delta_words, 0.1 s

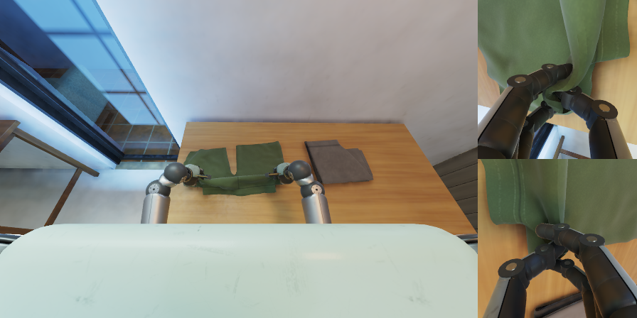R 199 723 325, -6 93 35, -17 -36 92, 0, tips 0 0 142, 23 -13 140, 0 13 151, -23 -9 140. L -200 721 316, 8 93 36, -18 37 -91, 0, tips 0 3 143, 23 9 142, 0 -14 150, -23 9 142. Base. Head 0 60. Camera 798, 0 87 50, 100 0 0

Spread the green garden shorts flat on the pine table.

R down 11 away 14 tipnear 2t500518488i500500500m500473488r500500499 L down 11 away 14 tipnear 2t500478485i500503498m500525489r500502498 E500499
